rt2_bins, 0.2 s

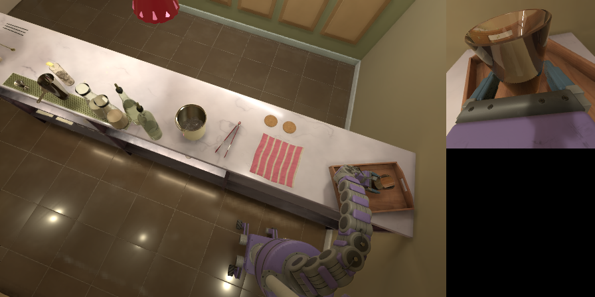R 606 -495 80, -4 -96 -29, -100 4 -1, 94. Base. Camera 158 462 1339, 34 3 -94, 21 -98 5

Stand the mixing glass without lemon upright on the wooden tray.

0 129 147 137 128 128 127 0 128 128 128
